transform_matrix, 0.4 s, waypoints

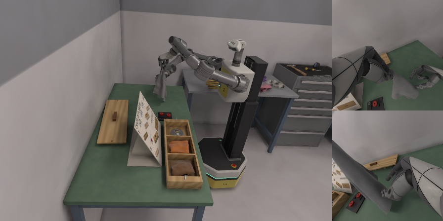R 642 -103 142, 2 88 -47, 100 -2 1, 17, tips 15 28 134, 16 74 136, 7 47 80, -11 44 71. L 643 -13 328, 0 -25 -97, -100 1 0, 0, tips 17 -43 135, 18 -57 136, 7 -48 68, -11 -47 60. Base. Camera 828 1554 866, -13 -85 -51, -99 11 7
right matrix: 0.002 1.000 0.017 0.642 0.471 -0.016 0.882 -0.103 0.882 0.006 -0.471 0.142; gripper: 0.017; thumb: 0.015 0.028 0.134; index: 0.016 0.074 0.136; middle: 0.007 0.047 0.080; ring: -0.011 0.044 0.071
left matrix: -0.012 -1.000 -0.004 0.643 -0.968 0.013 -0.252 -0.013 0.252 0.001 -0.968 0.328; gripper: 0.000; thumb: 0.017 -0.043 0.135; index: 0.018 -0.057 0.136; middle: 0.007 -0.048 0.068; ring: -0.011 -0.047 0.060
base: 0.000 0.000 0.000

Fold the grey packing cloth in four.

right matrix: 0.002 1.000 0.017 0.642 0.470 -0.016 0.883 -0.119 0.883 0.006 -0.470 0.150; thumb: 0.014 0.027 0.134; index: 0.016 0.075 0.135; middle: 0.007 0.047 0.079
left thumb: 0.021 -0.074 0.121; index: 0.023 -0.026 0.120
